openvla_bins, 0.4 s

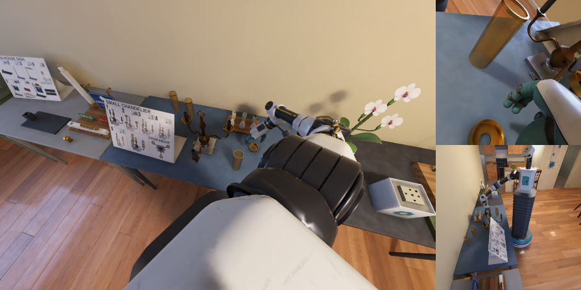R 218 -13 884, 0 54 84, -97 21 -13, 68, tips 15 5 124, 24 89 125, 7 88 125, -10 40 66, -21 39 60. Base. Head -44 57. Camera 1547, 0 -54 -84

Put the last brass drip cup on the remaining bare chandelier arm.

129 133 138 128 128 128 182 128 128 128 128 128 128 128 128 128 128 128 128 128 128 128 128 128 128 128 128
